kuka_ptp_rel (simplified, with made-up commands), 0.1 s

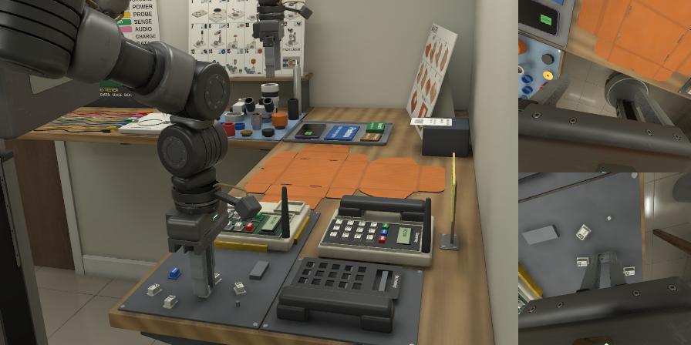R joints 98 42 -121 109 -64 -2 -16, 477 -315 824, 0 0 -100, -15 -99 0, 15. L joints -46 135 44 106 -71 25 143, 494 396 1029, 0 0 -100, 0 -100 0, 110. Torso joints 702. Base. Camera 691 -1047 1240, -16 94 -31, 99 15 -5

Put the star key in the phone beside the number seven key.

R: PTP_REL {A1 1.24, A2 -0.12, A3 0.57, A4 0.98, A5 -1.05, A6 0.90, A7 1.10}
R: GRIP(12.3)
